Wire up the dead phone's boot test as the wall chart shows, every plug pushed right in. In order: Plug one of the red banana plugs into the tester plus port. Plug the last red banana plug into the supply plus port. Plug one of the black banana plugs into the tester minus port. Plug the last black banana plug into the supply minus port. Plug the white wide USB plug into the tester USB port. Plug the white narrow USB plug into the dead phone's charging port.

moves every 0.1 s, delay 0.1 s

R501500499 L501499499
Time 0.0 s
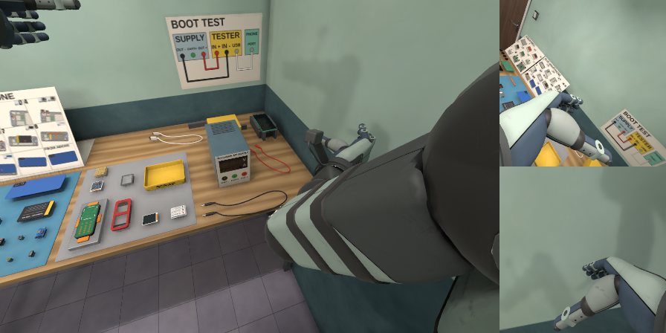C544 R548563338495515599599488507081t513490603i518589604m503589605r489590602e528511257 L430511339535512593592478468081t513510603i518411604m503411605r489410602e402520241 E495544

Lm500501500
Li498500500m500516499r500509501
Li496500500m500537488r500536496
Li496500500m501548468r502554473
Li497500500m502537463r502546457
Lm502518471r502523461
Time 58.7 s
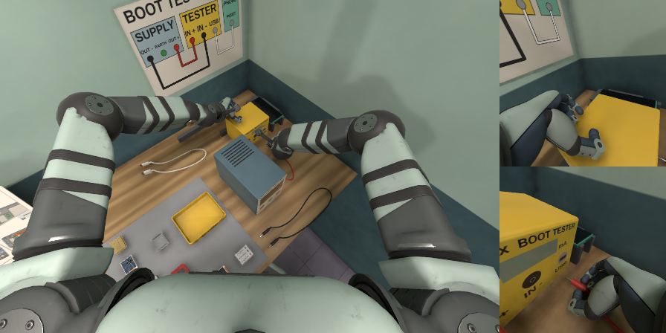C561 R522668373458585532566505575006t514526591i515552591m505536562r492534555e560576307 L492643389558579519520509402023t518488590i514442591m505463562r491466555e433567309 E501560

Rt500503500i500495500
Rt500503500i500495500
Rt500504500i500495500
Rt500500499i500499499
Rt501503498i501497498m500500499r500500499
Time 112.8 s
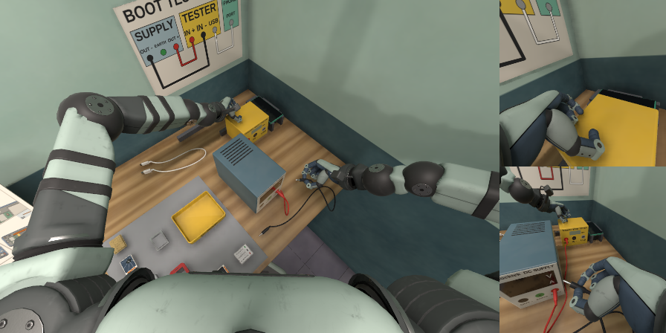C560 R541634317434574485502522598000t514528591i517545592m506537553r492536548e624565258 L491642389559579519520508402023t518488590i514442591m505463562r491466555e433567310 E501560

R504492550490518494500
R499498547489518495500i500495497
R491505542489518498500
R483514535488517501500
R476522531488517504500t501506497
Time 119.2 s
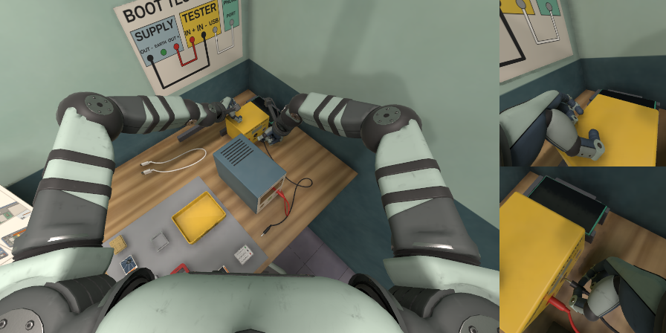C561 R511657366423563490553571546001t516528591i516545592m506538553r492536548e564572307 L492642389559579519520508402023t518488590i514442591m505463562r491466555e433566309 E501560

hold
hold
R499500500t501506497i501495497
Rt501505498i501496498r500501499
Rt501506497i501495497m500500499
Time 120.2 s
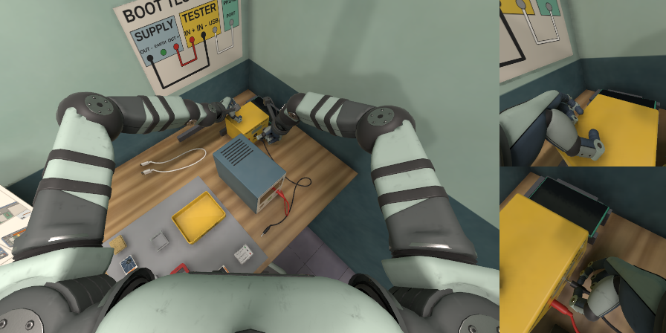C561 R510658368423563490553571546001t516529590i519546592m506538553r492537547e563573307 L492642389559579519520508402023t518488590i514442591m505463562r491466555e433567309 E501560

Ri499489493
Rt502507497i502493496
R500499500t501506497
Rt501505498i500494497
Ri499493496
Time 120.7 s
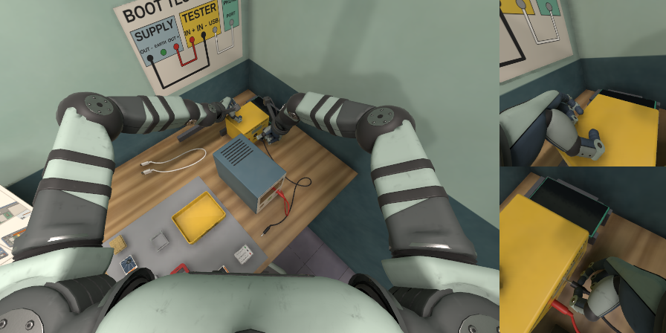C561 R510658368423563490553571546001t515529590i518546592m506538553r492537547e563573307 L492642389559579519520508402023t518488590i514442591m505463562r491466555e433567309 E501560

hold
Rt502504498i501495497
hold
Rm500500501
hold
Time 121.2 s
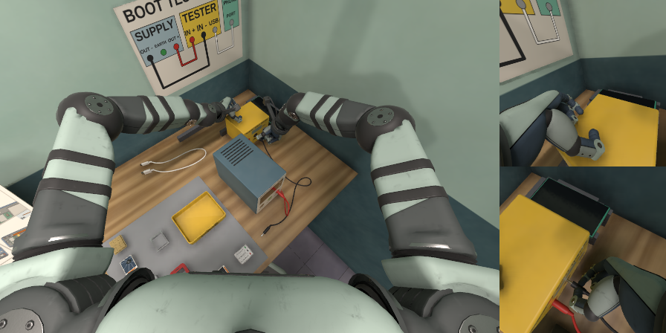C561 R510657368423563490553571546001t515528590i516545592m506538553r492537547e563573307 L492642389559579519520508402023t518488590i514442591m505463562r491466555e433567309 E501560

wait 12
R499499500t501506498i501494497m500499500r500499501
R498499501t501509496i501491494
R496499503t502513494i502488492
R494499504t502515492i502485489
R493498504t503517490i501483487r500501499
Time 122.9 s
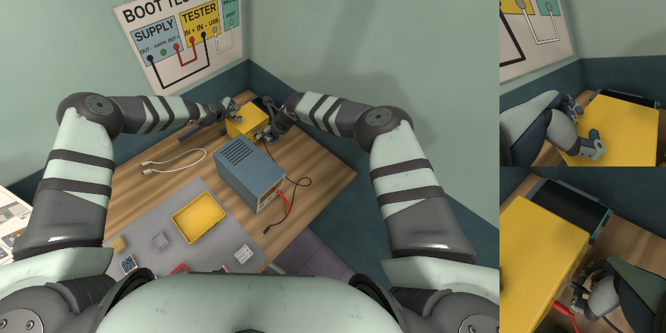C561 R510657368423564490553571546000t515529591i519546592m506537553r492536548e561573307 L492642389559579519520508402023t518488590i514442591m505463562r491466555e433567309 E501560

R494498504t504519488i503482485
R493498505t505521486i505480484m500501499
R492498506t506523484i506479481
R492497506
R493497505 Lt497502500
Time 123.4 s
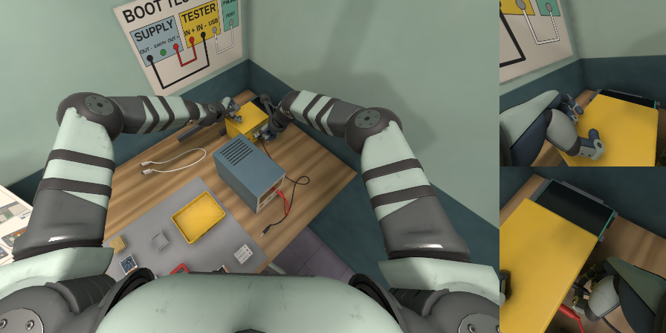C560 R508657370423563490553571546000t514529590i516546592m506538553r492537547e557574308 L491642389559579519520508402023t518488590i514442591m505463562r491466555e432567310 E501560

hold
Rt504522484
hold
Lt498502500
hold
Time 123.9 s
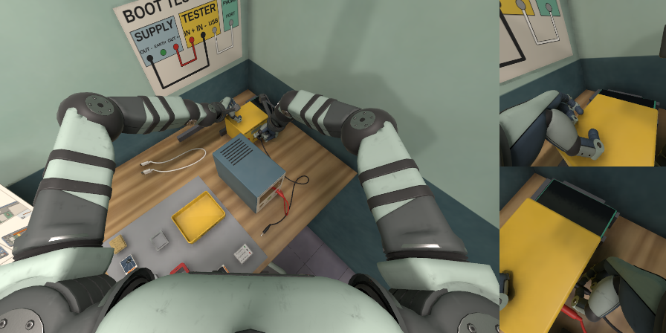C560 R507657371424564490553571545000t513530590i515546592m506538553r492537547e556575308 L491642389559579519520509402022t518487590i514442591m505463562r491466555e433567310 E501560

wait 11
Lt498502500
hold
hold
hold
hold
Rt506521485
hold
hold
hold
hold
hold
hold
hold
hold
R497498502
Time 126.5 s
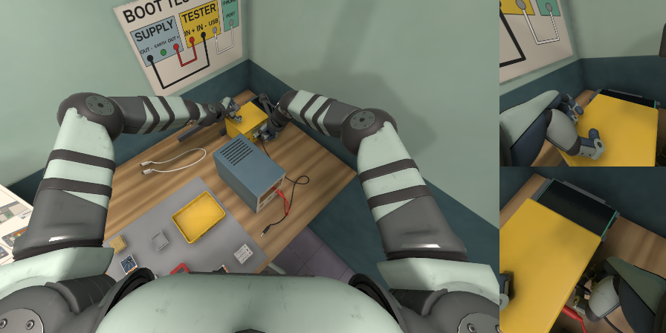C560 R507657371424564490553571545000t512530590i515546593m506538553r492537547e556575308 L491642389559579519520508402022t518488590i514442591m505463562r491466555e433567310 E501560

R499498500
R501499499
R502499497
R502499497
R502499498
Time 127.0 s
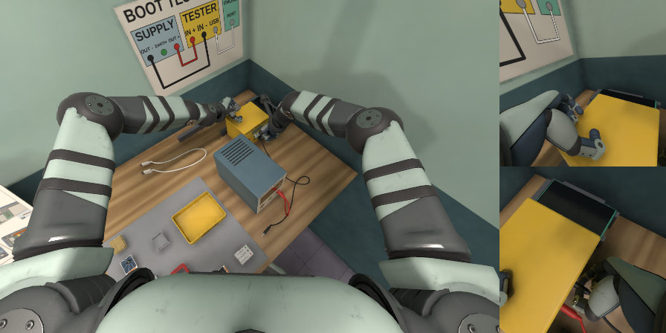C561 R508657370423563490553571546000t514530590i515546592m506538553r492537547e559574307 L492642389559579518520508402023t519489590i514442591m505463562r491466555e433567309 E501560

Lt496501500
hold
Rt503517489i504482486
Rt501506497i501493496
R502499499t500499500i500501500
Lt495501500
Rt500499500i500501500
Rt500499500i500501500
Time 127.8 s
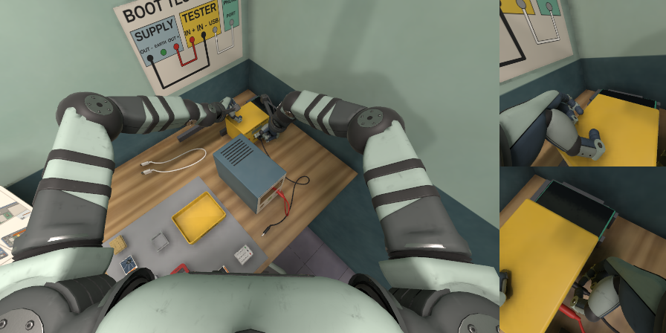C561 R508657370423563490553571546001t514529590i515547593m506538553r492537547e559574308 L492642389559579519520508402023t518488590i514442591m505463562r491466555e433566309 E501560

Rt500497500i500503500
Rt500493500i499509499m500499503r500499502
R500500499t500491501i499510499m500499505r500498505
Rt500495500i499507499r500497505
Rt500499500m499500505r500498506
Rm499500505
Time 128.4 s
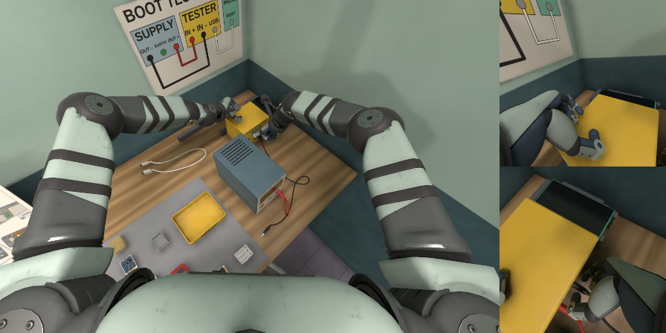C561 R508657370423563490553571546014t514521591i514557592m506537557r492534551e559574308 L492642389559579519520508402023t518488590i514442591m505463562r491466555e433567309 E501560

Rr500500503
Ri500499500
R499500500m500500501
hold
R500499499m500500501
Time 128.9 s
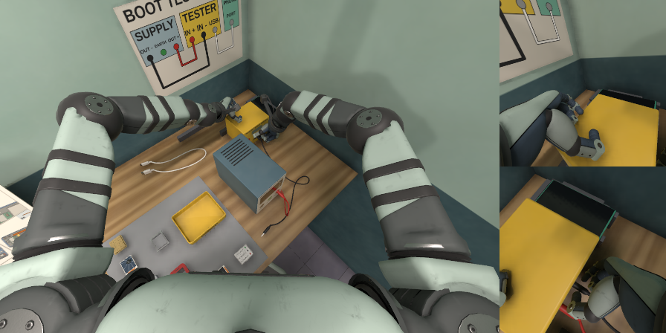C561 R508658370423563490553571546012t514522591i514557592m505537561r492534555e559574308 L492642389559579519520508402023t518488590i514442591m505463562r491466555e433567309 E501560

R504495499
R509492499
R516490497
R519490494
R518491493
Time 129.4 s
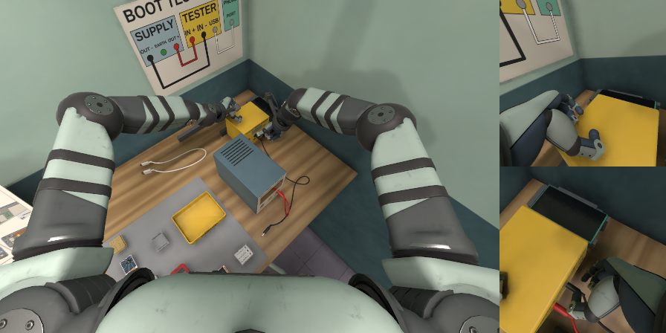C561 R512654369423563490553571546012t514522590i514557592m505537562r492534555e562571307 L492642389559579519520508402023t518488590i514442591m505463562r491466555e433567309 E501560

R513494493
R507496496
hold
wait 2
R500500499
hold
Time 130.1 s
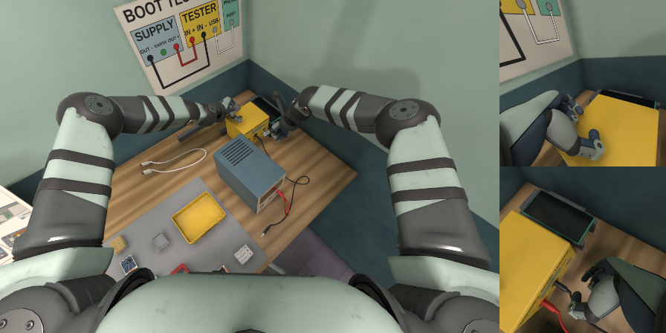C561 R517652367423563490553571546012t514522590i514557592m505537562r492534555e569568306 L492642389559579519520508402023t518488590i514442591m505463562r491466555e433567309 E501560

hold
hold
hold
R501500499
hold
hold
hold
hold
hold
hold
hold
hold
hold
hold
hold
Lt497501499
hold
Lt497501500
hold
hold
hold
hold
hold
hold
hold
hold
hold
hold
hold
hold
hold
hold
hold
hold
hold
hold
hold
hold
hold
hold
hold
hold
hold
hold
hold
hold
hold
Lt496501500
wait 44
R503499496501498500500t500499500i500502500 L499504498
R508498492503497500500t500498500e515499497 L500502498
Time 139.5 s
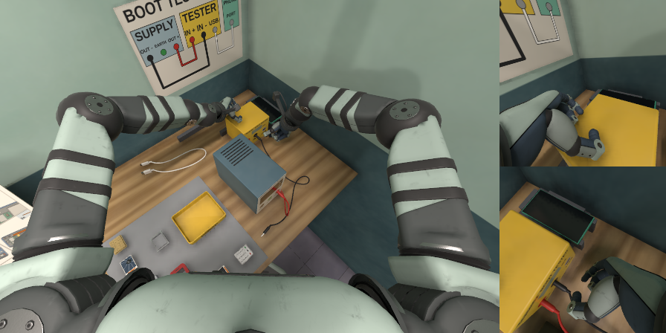C561 R517652367423563490553571546012t514522590i514557592m505537562r492534555e569568306 L492642389559579519520508402023t518488590i514442591m505463562r491466555e433567309 E501560

R514496486506495500500e527496493 L500497498
R520493479509493499500e536491488 L499491498
R527490471513491499500e546488481 L496485497502500500500
R531490465515489499500e552491474 L493480494503501499500t499495500
R533489462516487499500 L486482490505502500500t500493500
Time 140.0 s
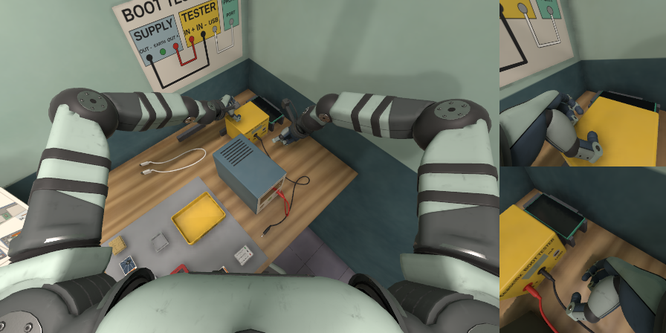C561 R526650358425566491548563561015t514520590i514558592m505537562r492534555e586564299 L491639388558579519520509402024t514489590i514442591m505463562r491466555e431563308 E501560

R534490460516487499500 L478486486507502500500t500493500
R531491460513486499500 L470493480510503500500t500495499
R528494458510485498500 L462498476513504500500t500497500e460506484
R523497456507483497500 L457502473513505500500
R518501454503481496500 L455504472512504499500
